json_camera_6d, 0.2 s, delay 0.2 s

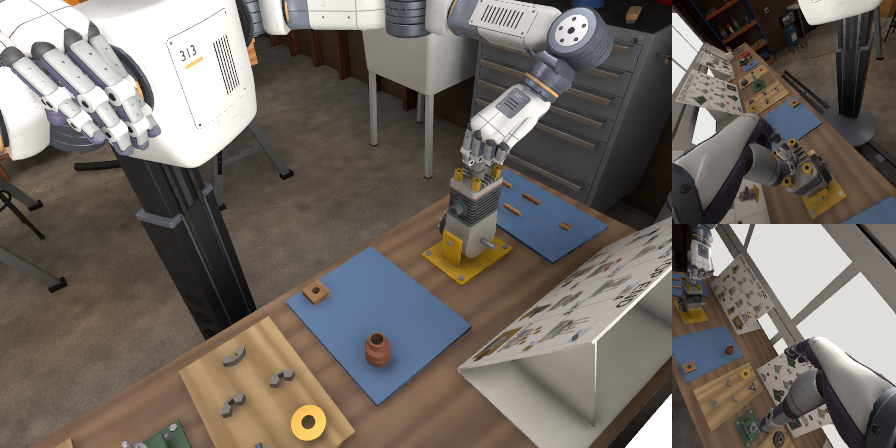R -221 -96 402, 11 74 66, 91 20 -37, 96, tips 15 -12 123, 21 106 124, 4 106 125, -13 107 122, -28 104 102. L 245 -110 741, 0 61 79, 87 -39 29, 5, tips 18 -33 124, 16 -62 125, 7 -45 63, -10 -43 56, -22 -42 51. Base. Camera 668, -10 -74 -67
{"right": {"position": [-0.221, -0.096, 0.402], "rotation": [0.408, -0.641, 0.650, 0.907, 0.202, -0.370], "gripper": 0.096, "thumb": [0.015, -0.012, 0.123], "index": [0.021, 0.106, 0.124], "middle": [0.004, 0.106, 0.125], "ring": [-0.013, 0.107, 0.122], "little": [-0.028, 0.104, 0.102]}, "left": {"position": [0.245, -0.110, 0.741], "rotation": [-0.487, -0.693, 0.531, 0.873, -0.388, 0.294], "gripper": 0.005, "thumb": [0.018, -0.033, 0.124], "index": [0.016, -0.062, 0.125], "middle": [0.007, -0.045, 0.063], "ring": [-0.010, -0.043, 0.056], "little": [-0.022, -0.042, 0.051]}, "base": [0.000, 0.000, 0.000]}

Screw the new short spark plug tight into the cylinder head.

{"right": {"position": [-0.220, -0.096, 0.402], "rotation": [0.408, -0.642, 0.650, 0.907, 0.202, -0.369], "gripper": 0.096, "thumb": [0.015, -0.012, 0.123], "index": [0.021, 0.106, 0.124], "middle": [0.004, 0.106, 0.125], "ring": [-0.013, 0.107, 0.122], "little": [-0.028, 0.104, 0.102]}, "left": {"position": [0.245, -0.108, 0.738], "rotation": [-0.493, -0.692, 0.527, 0.870, -0.391, 0.300], "gripper": 0.000, "thumb": [0.014, -0.042, 0.120], "index": [0.017, -0.053, 0.122], "middle": [0.007, -0.045, 0.063], "ring": [-0.010, -0.042, 0.056], "little": [-0.021, -0.041, 0.052]}, "base": [0.000, 0.000, 0.000]}
